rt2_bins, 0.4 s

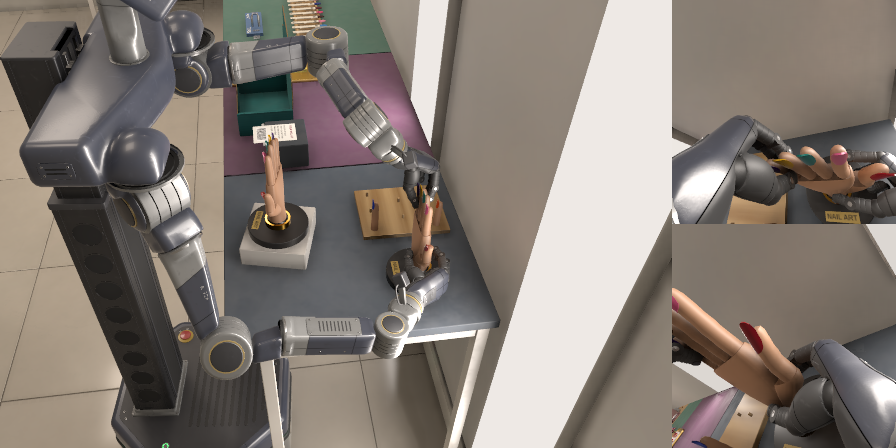R 571 -82 79, -12 98 -13, 99 12 0, 28, tips 15 26 125, 24 69 126, 6 70 125, -10 43 56, -22 41 51. L 566 -36 191, 5 -12 -99, -89 -46 1, 4, tips 16 -36 124, 23 -54 125, 5 -55 125, -10 -43 56, -22 -42 51. Base. Camera 370 -1003 1046, 2 73 -69, 100 -2 0

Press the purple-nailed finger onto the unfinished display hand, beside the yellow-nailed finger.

0 128 128 128 128 128 128 220 128 128 128 128 128 128 128 128 128 128 128 128 128 128 128 128 127 138 128 128 128 255 128 128 128 128 128 128 128 128 128 128 128 128 128 128 128 128 128 128
